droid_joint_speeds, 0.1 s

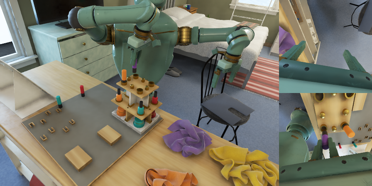R joints 135 19 -92 90 -111 141 -32, 461 -90 279, -13 -17 -98, 77 -64 1, 17. L joints 132 66 -104 110 145 -120 106, 477 345 174, 0 0 -100, -38 92 0, 110. Torso joints 201. Camera 1190 -161 634, -81 11 -58, 10 99 5

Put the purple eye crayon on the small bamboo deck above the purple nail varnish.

[-0.02, -0.03, 0.00, -0.03, 0.01, 0.00, 0.02, 1.00, 0.00, 0.02, 0.00, 0.01, 0.00, 0.00, 0.00, 0.00, 0.000]
